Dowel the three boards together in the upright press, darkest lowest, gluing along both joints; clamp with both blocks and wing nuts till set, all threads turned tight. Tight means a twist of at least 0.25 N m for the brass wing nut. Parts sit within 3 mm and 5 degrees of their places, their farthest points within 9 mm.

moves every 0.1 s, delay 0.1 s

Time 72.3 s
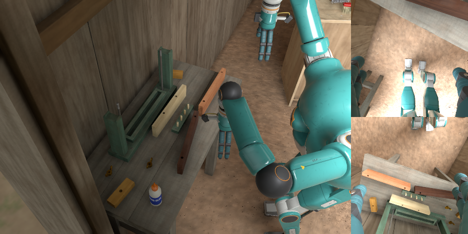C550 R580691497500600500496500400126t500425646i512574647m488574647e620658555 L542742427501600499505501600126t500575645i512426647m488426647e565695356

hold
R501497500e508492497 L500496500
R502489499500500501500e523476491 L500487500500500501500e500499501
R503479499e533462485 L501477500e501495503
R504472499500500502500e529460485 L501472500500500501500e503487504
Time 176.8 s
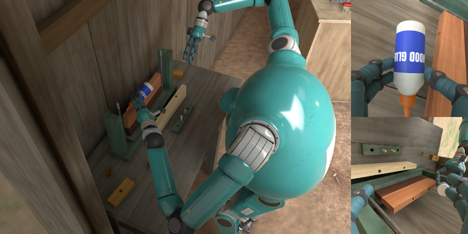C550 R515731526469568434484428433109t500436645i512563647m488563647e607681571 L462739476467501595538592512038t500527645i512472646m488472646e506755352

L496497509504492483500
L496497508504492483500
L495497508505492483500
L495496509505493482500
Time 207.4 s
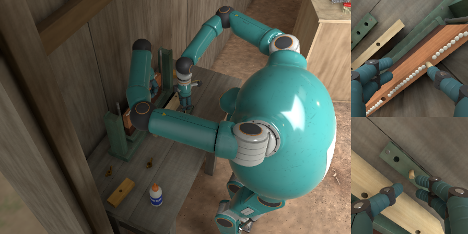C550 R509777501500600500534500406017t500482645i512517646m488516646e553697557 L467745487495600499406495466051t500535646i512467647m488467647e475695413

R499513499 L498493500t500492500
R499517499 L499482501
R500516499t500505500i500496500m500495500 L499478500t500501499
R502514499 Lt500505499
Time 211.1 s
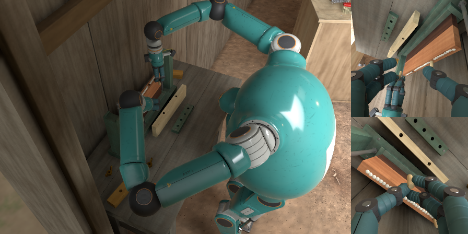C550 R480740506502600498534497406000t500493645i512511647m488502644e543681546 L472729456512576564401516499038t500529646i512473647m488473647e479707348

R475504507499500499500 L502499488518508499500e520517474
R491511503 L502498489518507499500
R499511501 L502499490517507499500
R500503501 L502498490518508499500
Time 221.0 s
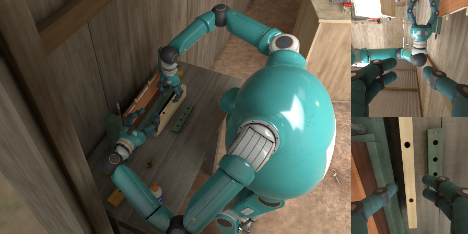C550 R493765503500600500589500454038t500472645i512527647m488527646e548693552 L474724441543500590410499543038t500529646i512473647m488473647e504747342

hold
R500505500t500502500i500498500m500498500
R500512500t500506499i500495499m500496499
R500520500t500501500i500499500m500499500
R500525501500499499500i500501500
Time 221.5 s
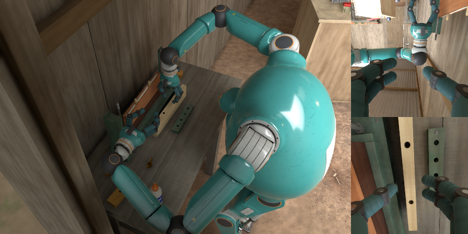C550 R494768503500600500589500454034t500474645i512525647m488526646e548694552 L474724441543500590410499543038t500529646i512473647m488473647e504747342

R500526501
R500523500t500504500i500496500m500497500
R500518500m500496500
R500511500t500505500i500495500m500496500
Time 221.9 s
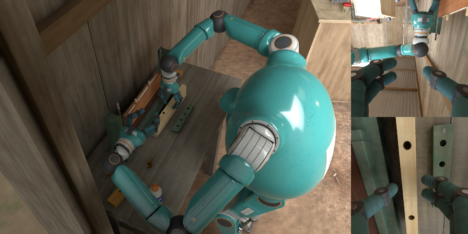C550 R493778503501600500589499455033t500474645i512525646m488525646e547700551 L474724441543500590410500543038t500529646i512473647m488473647e504747342

R500506500t500504500i500495500m500496500
Rt500504500i500495500m500496500
Rt500504500i500495500m500496500
Rt500504500i500495500m500496500
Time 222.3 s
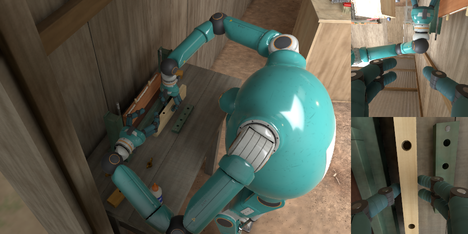C550 R494781503501600500589500455022t500480645i512519647m488520646e547702551 L474724441543500590410500543038t500529646i512473647m488473647e504747342

Rt500499500i500501500m500496500
Rt500501500i500499500m500499500
Rt500516493i500487495m500490496
Rt500530484i500476489m500479490
Rt500538476i500469484m500471485
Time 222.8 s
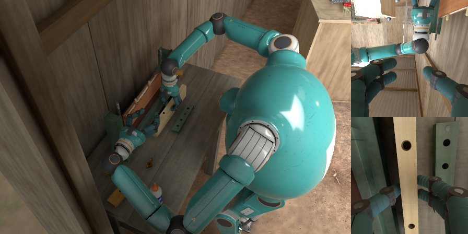C550 R494781503501600500589499455017t500483645i512517647m488517646e547702551 L474724441543500590410500543038t500529646i512473647m488473647e504747342

Rt500536477
R500499500 L502500503
R500496500t500535478 L509501518
R500491500499500501500e501491502 L517501534
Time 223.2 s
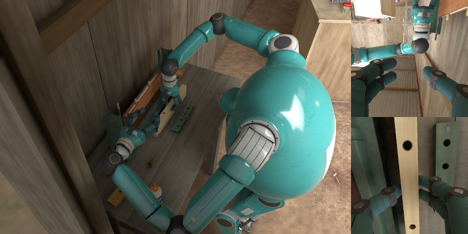C550 R494781503501600500589499455015t500484644i512516646m488516646e547702551 L474724441543500590410500543038t500529646i512473647m488473647e504747343

R501481501497500502500 L520501542499499500500
R504473502494500503500 L519501541e494505518
R508469502489499505500 L513501525e496502511
R512471503485499507500 L505500508
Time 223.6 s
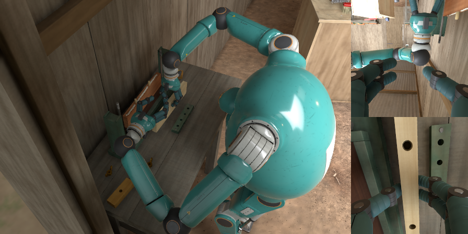C550 R494772504497600493589500455015t500484644i512516646m488516646e550697554 L483725459543501590410500543038t500529646i512473647m488473647e501750350

R513473503483499508500
R513474503482499508500
R511474502481499508500
R510475500482499508500
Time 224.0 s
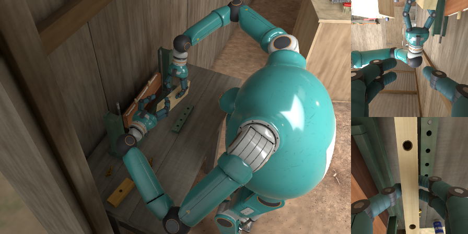C550 R500760504486594469590499456015t500484644i512516646m488517646e566694564 L483725460542501591409500542038t500529646i512473647m488473647e501750351

R507476498482499508500
R505477497482499508500
R503479496482499508500
R502480494482499508500
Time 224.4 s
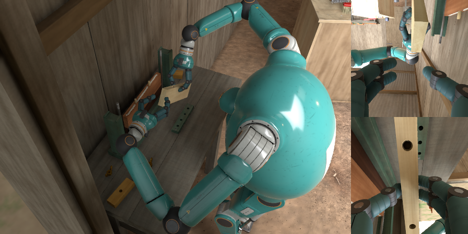C550 R502751503477582448590499457015t500484644i512516646m488517646e580695570 L483725460542501591409500542038t500529646i512473647m488473647e501750351

R500481493482499508500
R498481492482499508500
R497482491482499508500
R496482489482499509500
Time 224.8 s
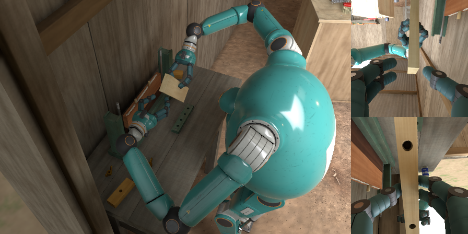C550 R501741499468559426591498459015t500484644i512516646m488517646e588700571 L483725460542501591409500542038t500529646i512473647m488473647e501750351

R495483488482499508500
R495483488482499508500
R495484488482499508500
R494483487482500509500
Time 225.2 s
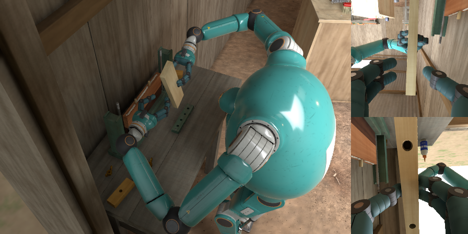C550 R499733494463534413592499460015t500484644i512516646m488517646e591710570 L483725460542501591409500542038t500529646i512473647m488473647e501750351

R494483487482500509500
R495484488482499508500
R496489491487499506500
R498493494492499503500
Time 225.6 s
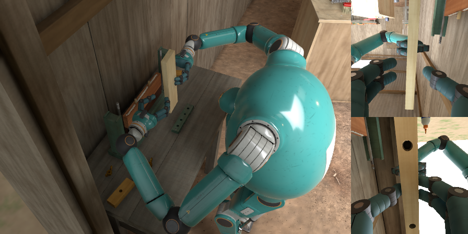C550 R497726489461506408592500461015t500484644i512516646m488517646e590724566 L483725460542501591409500542038t500529646i512473647m488473647e501750351

R499497497496500502500
R500499499
hold
hold
